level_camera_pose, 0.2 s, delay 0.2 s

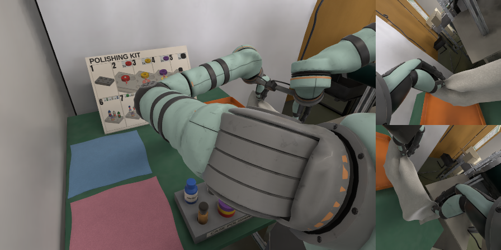R 317 361 522, -4 100 0, 71 3 71, 0, tips 14 37 102, 18 50 105, 3 48 104. L 252 361 670, 10 99 12, -67 16 -72, 0, tips 13 -38 102, 20 -47 105, 4 -48 104. Base. Camera 532, 0 58 82, 100 0 0
R579590380496600500571503571000t500500500i500500500m500500500 L563590418510599512433516428000t500500500i500500500m500500500 B500500500

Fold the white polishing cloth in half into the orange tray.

R578590395492600500570506571000t500510496i499487494m500496498 L561590433516596523437528427000t501486494i497513494m500504498
